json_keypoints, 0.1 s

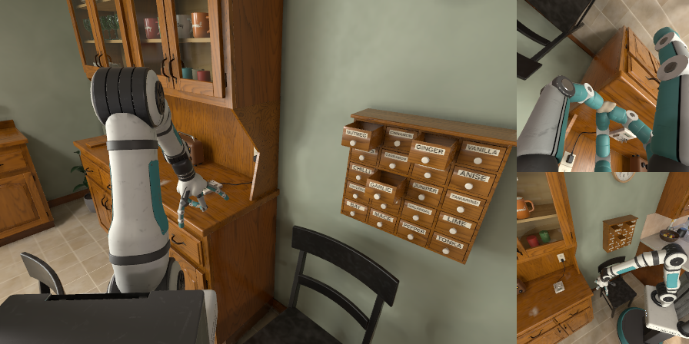R 562 -10 160, 23 -19 -95, 83 55 9, 8, tips 0 -13 132, 93 -30 143, 8 11 131, -6 8 132, -93 -30 143. Camera -329 -195 709, 91 -3 -42, -3 -100 0
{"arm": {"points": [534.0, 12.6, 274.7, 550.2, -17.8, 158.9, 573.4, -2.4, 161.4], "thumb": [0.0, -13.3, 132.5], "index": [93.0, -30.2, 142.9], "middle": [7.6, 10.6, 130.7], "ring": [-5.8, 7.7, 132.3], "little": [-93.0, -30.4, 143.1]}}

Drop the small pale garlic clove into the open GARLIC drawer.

{"arm": {"points": [506.5, -39.2, 294.5, 526.9, -69.5, 179.8, 544.8, -61.0, 182.5], "thumb": [0.0, -11.0, 131.0], "index": [93.7, -30.1, 143.0], "middle": [5.2, 7.4, 128.4], "ring": [-3.8, 5.4, 130.1], "little": [-93.8, -30.2, 143.0]}}
